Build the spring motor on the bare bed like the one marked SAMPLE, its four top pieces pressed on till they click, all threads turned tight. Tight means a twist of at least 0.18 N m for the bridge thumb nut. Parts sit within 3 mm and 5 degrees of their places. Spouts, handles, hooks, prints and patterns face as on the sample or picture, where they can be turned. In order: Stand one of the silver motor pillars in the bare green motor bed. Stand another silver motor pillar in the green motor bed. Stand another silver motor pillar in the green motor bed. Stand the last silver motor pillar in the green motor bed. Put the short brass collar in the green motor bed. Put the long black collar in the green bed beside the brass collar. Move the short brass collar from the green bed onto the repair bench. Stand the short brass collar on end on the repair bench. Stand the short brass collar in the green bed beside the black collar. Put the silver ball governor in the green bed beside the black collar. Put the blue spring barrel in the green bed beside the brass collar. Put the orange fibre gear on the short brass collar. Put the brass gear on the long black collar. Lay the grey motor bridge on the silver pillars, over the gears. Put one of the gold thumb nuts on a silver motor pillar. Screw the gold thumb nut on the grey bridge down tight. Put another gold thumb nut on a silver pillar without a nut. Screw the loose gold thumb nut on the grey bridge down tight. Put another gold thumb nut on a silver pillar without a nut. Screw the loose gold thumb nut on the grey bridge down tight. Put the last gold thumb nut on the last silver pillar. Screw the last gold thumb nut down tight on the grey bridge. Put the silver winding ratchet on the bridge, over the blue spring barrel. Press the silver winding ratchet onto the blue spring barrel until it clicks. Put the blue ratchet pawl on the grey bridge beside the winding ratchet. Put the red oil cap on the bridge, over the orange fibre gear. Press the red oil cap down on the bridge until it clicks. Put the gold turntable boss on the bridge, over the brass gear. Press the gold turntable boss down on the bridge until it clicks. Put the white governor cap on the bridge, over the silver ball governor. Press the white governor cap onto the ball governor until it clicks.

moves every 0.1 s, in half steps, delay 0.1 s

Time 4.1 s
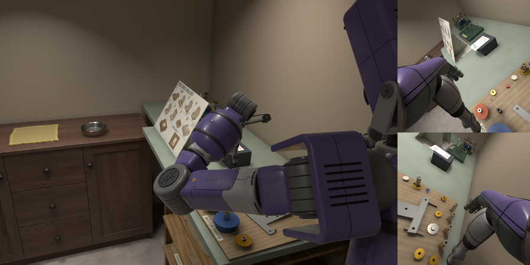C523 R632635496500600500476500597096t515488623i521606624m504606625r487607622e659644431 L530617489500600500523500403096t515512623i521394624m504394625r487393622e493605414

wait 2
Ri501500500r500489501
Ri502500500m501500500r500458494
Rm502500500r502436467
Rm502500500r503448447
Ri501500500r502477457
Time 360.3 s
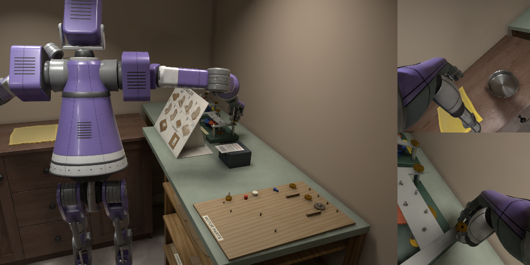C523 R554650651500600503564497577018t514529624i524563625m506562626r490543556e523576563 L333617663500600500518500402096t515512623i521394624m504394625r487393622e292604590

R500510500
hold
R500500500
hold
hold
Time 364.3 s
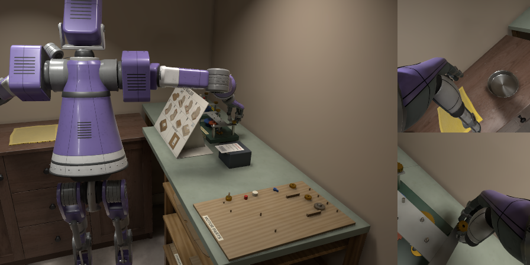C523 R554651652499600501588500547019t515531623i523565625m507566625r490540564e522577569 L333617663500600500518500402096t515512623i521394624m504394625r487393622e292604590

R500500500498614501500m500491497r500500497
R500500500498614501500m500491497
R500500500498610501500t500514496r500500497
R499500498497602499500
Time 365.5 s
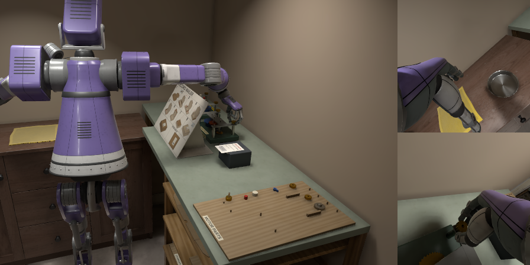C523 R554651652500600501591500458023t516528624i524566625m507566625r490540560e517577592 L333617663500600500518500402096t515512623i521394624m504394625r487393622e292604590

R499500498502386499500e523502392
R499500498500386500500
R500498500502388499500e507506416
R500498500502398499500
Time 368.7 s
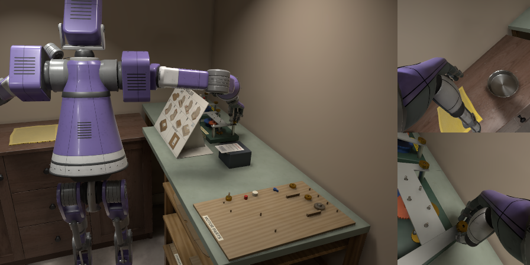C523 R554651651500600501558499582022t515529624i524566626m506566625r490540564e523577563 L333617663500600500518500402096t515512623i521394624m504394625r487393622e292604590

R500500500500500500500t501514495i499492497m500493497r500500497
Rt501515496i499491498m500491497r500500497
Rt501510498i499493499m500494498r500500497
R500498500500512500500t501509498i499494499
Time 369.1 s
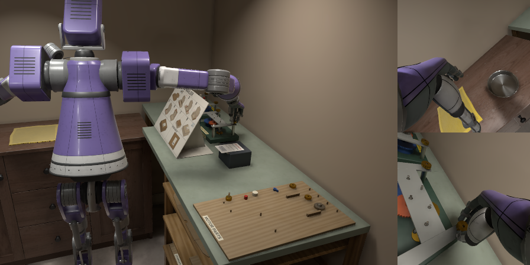C523 R554651651500600501557499582018t515531624i524565625m506565625r490540561e523577563 L333617663500600500518500402096t515512623i521394624m504394625r487393622e292604590

R498500501499544503500r500501497e500508512
R498500501499576503500t500506498i499496499m500496499r500501497
R499498503498598501500m500497499
R499498503500612500500r500501499
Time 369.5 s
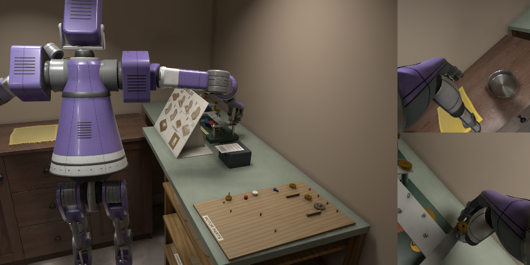C523 R554651651499600501582500557019t514531624i524565626m506565625r490541557e522578565 L333617663500600500518500402096t515512623i521394624m504394625r487393622e292604590

R501498502499616498500t502507498m500496498
R501500502497616499500t503510497i499494498m500495498r500502499
R500500500498618501500t503511497
R500498500498616501500t503513496m500495498
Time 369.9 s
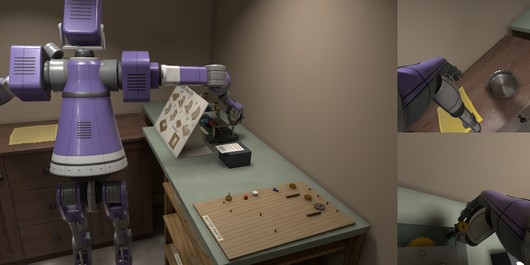C523 R554651652499600501598501481019t514530624i524564625m506564625r490543556e520577583 L333617663500600500518500402096t515512623i521394624m504394625r487393622e292604590

R500498500497604499500t503516496i499493498m500493498e453502606
R498498501497582499500t502510498i499495499m500496499
R498498501500548500500t500502500i500499500m500499500
R500500500500510500500t500499500i500501500m500501500
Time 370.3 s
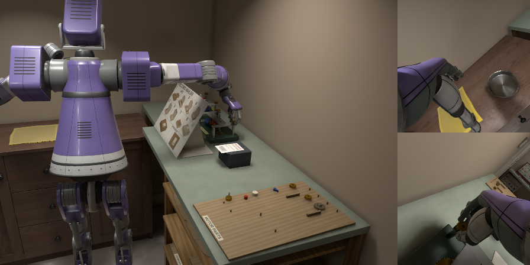C523 R554651652500600501565500424019t514531624i524565625m506565625r490543556e512577604 L333617663500600500518500402096t515512623i521394624m504394625r487393622e292604590

R500498500500464500500t500498500i500501500m500501500
R500500500500426500500t500498500i500502500m500502500
R499500498500402500500
R499500498500390500500m500501499
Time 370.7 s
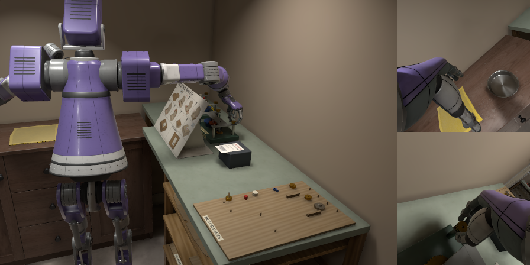C523 R554651652499600500585501447023t514528624i524567626m506567625r490543556e514577599 L333617663500600500518500402096t515512623i521394624m504394625r487393622e292604590

R501500497502382499500m500500499
R501498497502382499500t500499500r500499501e526508386
R501500497502384499500r500498504
R500500500500388500500m500500501r500497506e507510411
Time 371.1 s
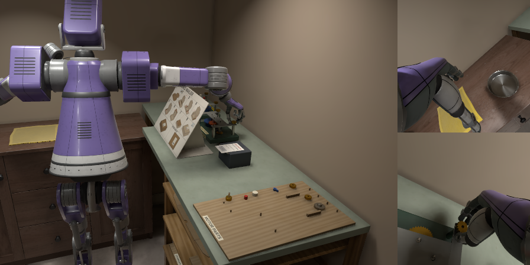C523 R554651652500600500599500516024t514528624i524568626m506567624r490543556e522577577 L333617663500600500518500402096t515512623i521394624m504394625r487393622e292604590

R502498499501396502500t501499500r500498506
R502500499503418501500t501503500i500496500m500498501r500499507
R504502500502450499500i499498499m500499499r500500504
R503500501502488499500t501509498i499495499m500497499r500500501
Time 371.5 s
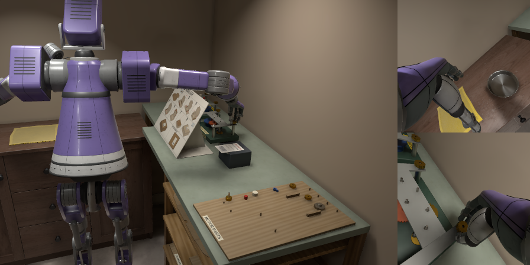C523 R554651651500600500561500580023t515528624i524566626m506567626r490540565e522578564 L333617663500600500518500402096t515512623i521394624m504394625r487393622e292604590

R498500501499536503500t501513496i499494498m500494497r500500497
R498500501499572503500t501508498i500497499m500497499
R499500503500598500500t501505499r500500497
R501498502499610498500t502506498i499496499m500496499r500500497
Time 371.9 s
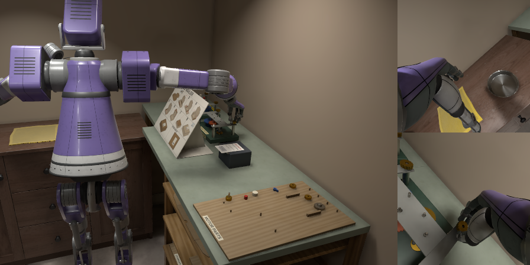C523 R554651652499600500581501558019t514531624i524565625m506566625r490540563e522578566 L333617663500600500518500402096t515512623i521394624m504394625r487393622e292604590

R501498502499614498500t502509497
R501500502500616500500t502511497i499495499m499495498r500500497
R501500502500618500500t502513497i499495499m499495498r500501497
R500498500497614499500t503514496i499494499m500494498e460496618
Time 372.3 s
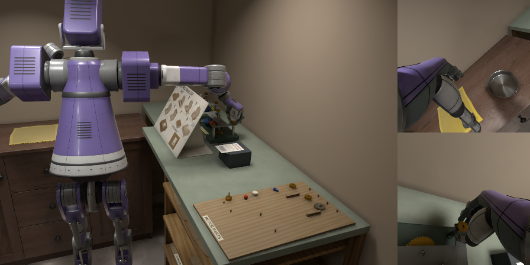C523 R554651652499600501598501482019t514530624i524564625m506565624r490540559e520577583 L333617663500600500518500402096t515512623i521394624m504394625r487393622e292604590

R500498500497604499500r500501498
R501498502497586499500t502511497i499495499m500495499
R500500500500554500500t500503499i500498499m500498499r500500501
R500500500500516500500t500499500i500501500m499501500
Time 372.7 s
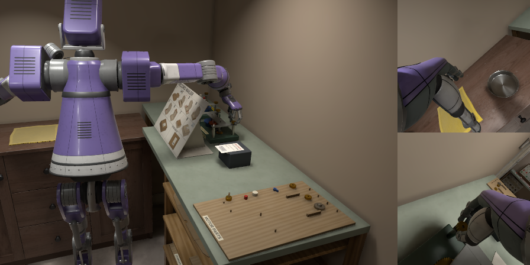C523 R554651652500600500566501425019t515531624i524564625m506565625r490541557e512577603 L333617663500600500518500402096t515512623i521394624m504394625r487393622e292604590

R499498498500468500500t500498500i500501500
R499498498500430500500i500502500m500502500
R499500498500404500500t500499500
R499500498500390500500m500501500
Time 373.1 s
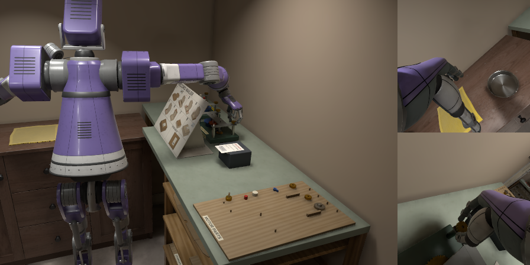C523 R554651652499600500584501446023t515528624i524566625m506567625r490541558e514577599 L333617663500600500518500402096t515512623i521394624m504394625r487393622e292604590

R501500497502384499500m500498500
R502500499502384499500
R501500497502384499500t500499500m500499500r500499501e517510394
R499500498500386500500
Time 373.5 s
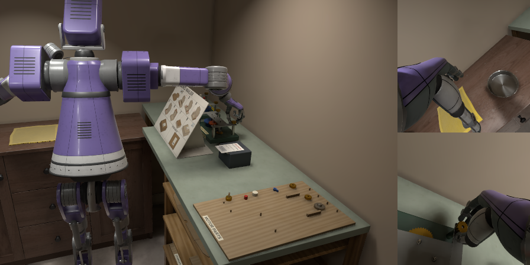C523 R554651652500600500597500524023t515528624i524567625m506566625r490541558e521577577 L333617663500600500518500402096t515512623i521394624m504394625r487393622e292604590

R501500497500396500500e503512432
R502498499502412499500t500502500m501501500r500500507
R503498501503446501500t501503500i499499500m501499500
R502502499501484502500t501508498i499496499m500496499r500500503
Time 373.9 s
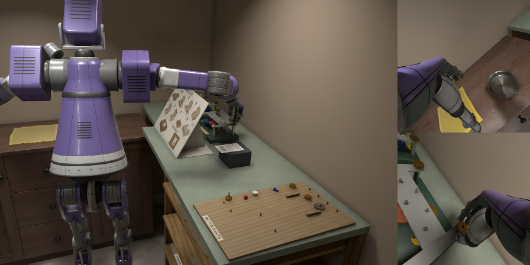C523 R554651651500600500561500579024t515528624i524567625m506567625r490540563e522579563 L333617663500600500518500402096t515512623i521394624m504394625r487393622e292604590

R500500500501530502500t501514496i499493498m500493498r500500497
R498500501500568500500t501515495i499493498m499493497r500500497
R499500503500596500500t502514496i499493498m500492497r500500497
R501500502500610500500r500500497
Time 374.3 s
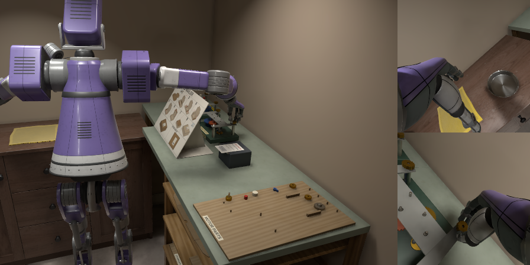C523 R554651651499600500580501560019t515531623i524565625m506566625r490540562e522578565 L333617663500600500518500402096t515512623i521394624m504394625r487393622e292604590

R501500502500616500500
R501500502497616499500r500501497
R501500502497616499500r500501497
R501500502497614499500
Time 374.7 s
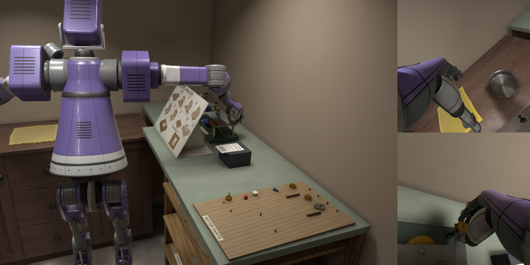C523 R554651652499600501599501484019t515531623i524564624m507565624r490541558e520577582 L333617663500600500518500402096t515512623i521394624m504394625r487393622e292604590

R500500500498604501500
R500500500498588501500t502511497i499496499m499495498r500501499e453506595
R500500500498556501500t501504499i500499499m500498499r500501500
R500498500500522500500t500499500i500501500m500501500r500500501
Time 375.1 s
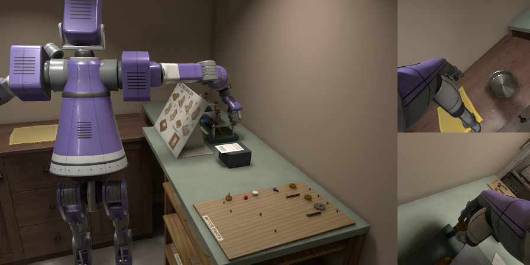C523 R554651652499600501571501430019t515530624i524564624m507565624r490542557e512577603 L333617663500600500518500402096t515512623i521394624m504394625r487393622e292604590

R499500498500474500500i500501500m500501500
R499500498500434500500t500499500
R501500497500404500500
R502500499502390499500
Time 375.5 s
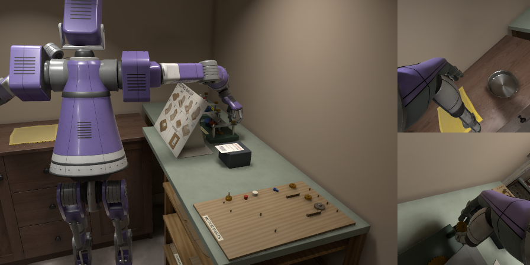C523 R554651652499600500583500445023t515528624i524566625m506566624r490542557e514576600 L333617663500600500518500402096t515512623i521394624m504394625r487393622e292604590

R500498500502386499500
R499498498502386499500
R499500498500384500500i500499500e519514392
R501500497500386500500
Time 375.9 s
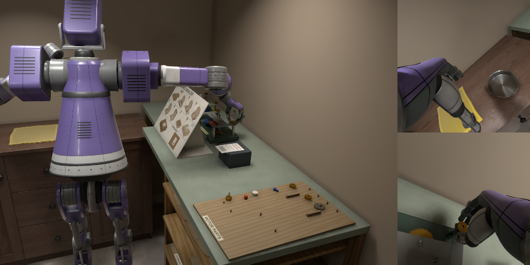C523 R554651652500600500598500521023t515528624i524566625m506566624r490542558e521577578 L333617663500600500518500402096t515512623i521394624m504394625r487393622e292604590

R502500499501392502500
R502500499503408501500t500501501i500502501m500502501r500499509
R503498501503444501500t500502500i499500500m500499500r500499508
R503498501502474499500t501509498i499496499m500496499r500500504
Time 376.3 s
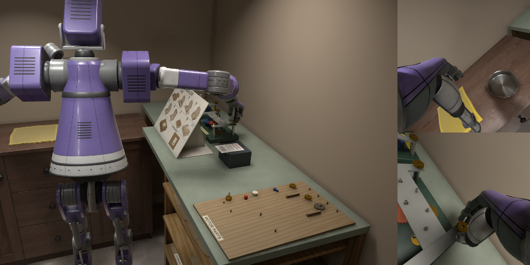C523 R554651651500600500562500579023t515528624i524567625m506567625r490540562e522578564 L333617663500600500518500402096t515512623i521394624m504394625r487393622e292604590

Rt502515495i499492498m500492497r500500497
Rt501513496i500494498m500495498r500500497
Rt501513496i500495499r500500497
Rt502514496i499494499m500496499r500500497
R500500500500506500500
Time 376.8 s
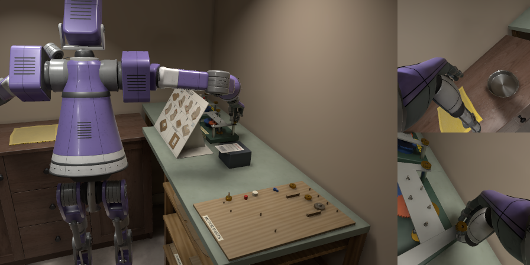C523 R554651651500600500557500582019t515530624i524565625m506564624r490541561e522578563 L333617663500600500518500402096t515512623i521394624m504394625r487393622e292604590

R498500501500534500500t502515495i499493498m500494498r500501497e501508509
R498502501498566501500t502516495i499492498
R499500503500594500500m499493498r500501498
R499500503500608500500r499501498
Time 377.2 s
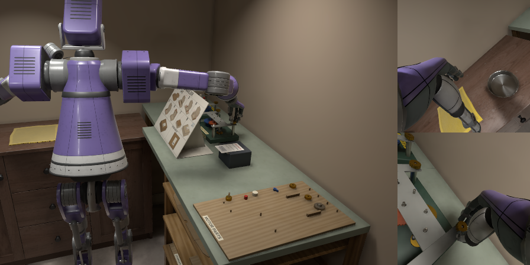C523 R554651651499600500574500568018t514531624i523565625m507565624r490541558e522579565 L333617663500600500518500402096t515512623i521394624m504394625r487393622e292604590

R499502503500614500500
R501502502498618501500
R501502502498616501500
R500502500497614499500
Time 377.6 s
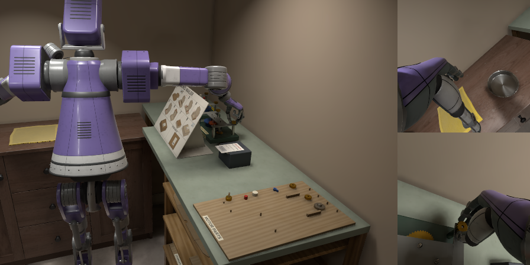C523 R554651652499600501600501506018t514531624i523564625m506564624r489542556e521577582 L333617663500600500518500402096t515512623i521394624m504394625r487393622e292604590

R500502500497608499500
R500502500497594499500t503513496i499494498m500496498r500501500e450506601
R500502500498562501500t501505499i500498500m500498500r500501500
R500500500500524500500t500499500i500501500m500501500r500499500
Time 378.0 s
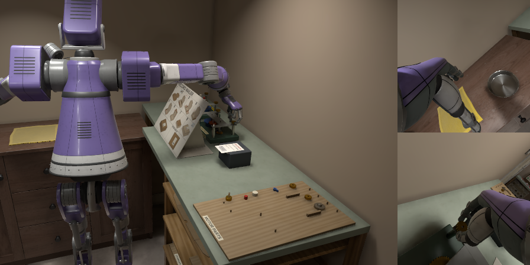C523 R554651652500600500571500430018t515530624i523564625m506564624r489543556e512577603 L333617663500600500518500402096t515512623i521394624m504394625r487393622e292604590

R499500498500476500500i500501500m500501500r500499500
R499502498500436500500t500498500i500502500m500502500
R501500497500406500500
R500500500500392500500m500501500
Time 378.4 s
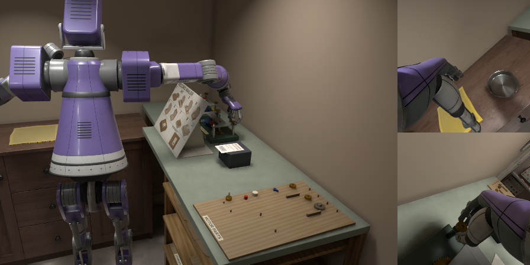C523 R554651652500600500577500436022t514528624i523566625m506565624r489542556e514576600 L333617663500600500518500402096t515512623i521394624m504394625r487393622e292604590

R500500500500386500500
R499500498501386502500
R501500497501386502500t500499500r500499503e519512390
R501500497503384501500m500501500r500499505
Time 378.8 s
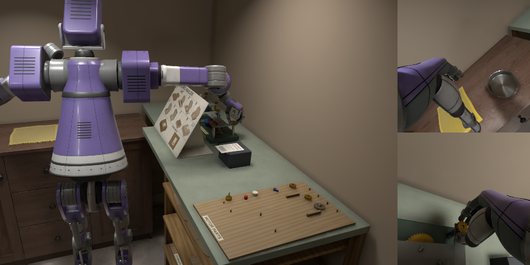C523 R554651652500600499600501509024t514528624i524567625m506566625r489542556e521577579 L333617663500600500518500402096t515512623i521394624m504394625r487393622e292604590

R502500499502392499500
R502500499502408499500t501501501i500498500m501501501r501499508e500506451
R503500501502440499500t501502500i500499500m501500500r501499506
R503498501t501507498i500496499m500497499r500500503
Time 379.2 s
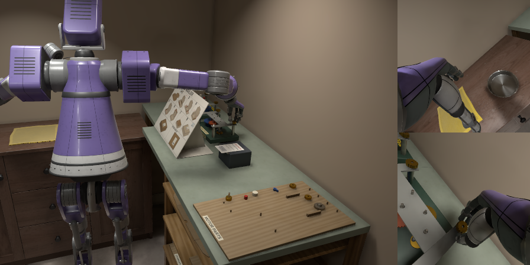C523 R554651651500600499566500575025t514527624i524567625m506567625r490541562e522579564 L333617663500600500518500402096t515512623i521394624m504394625r487393622e292604590

R500500500499522503500t501512496i499494498m500494498r500500497
R500500500499564503500t501516496i499491498m499492498r500500497
R500500500500592500500r500500497
R500500500500606500500r500500497
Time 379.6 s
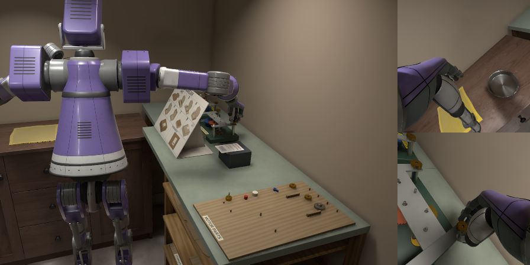C523 R554651651499600500573501568019t514531623i524566625m506565624r490540563e522579565 L333617663500600500518500402096t515512623i521394624m504394625r487393622e292604590

R501500502500616500500t503514496i499491498m500494498
R501500502499616498500r500500497
R501500502499616498500r500501497
R501500502498614501500t502512496i498492497m500495498
